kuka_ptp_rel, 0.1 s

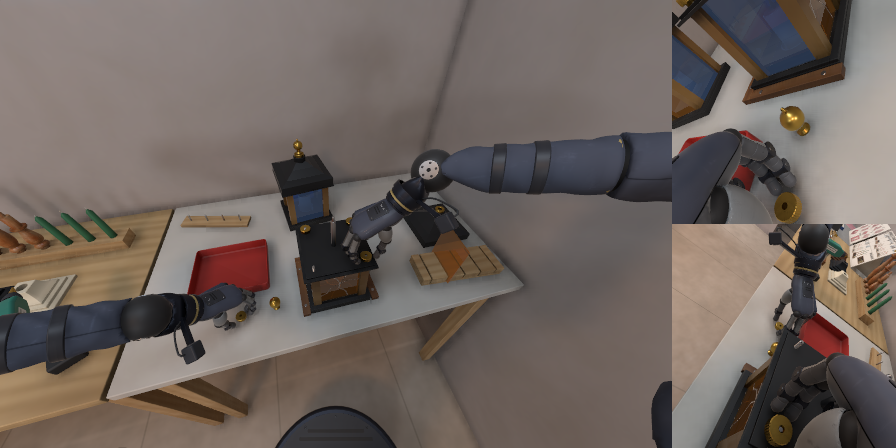R joints 112 39 -119 107 134 -46 -54, 444 -69 181, -1 -1 -100, -16 99 0, 31, tips 15 24 125, 24 70 125, 6 70 125, -10 40 66, -22 39 60. L joints 85 80 -125 132 30 -28 43, 375 242 16, 5 -2 -100, -78 63 -5, 34, tips 15 -22 124, 24 -71 125, 6 -71 125, -10 -40 66, -21 -39 59. Torso joints 696. Base. Head 0 45. Camera 131 -1 590, 71 0 -70, 0 -100 0

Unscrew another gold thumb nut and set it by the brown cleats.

R: PTP_REL {A1 4.67, A2 -1.34, A3 -5.22, A4 3.21, A5 -4.55, A6 6.57, A7 11.74}
R: GRIP(30.9)
L: GRIP(34.3)
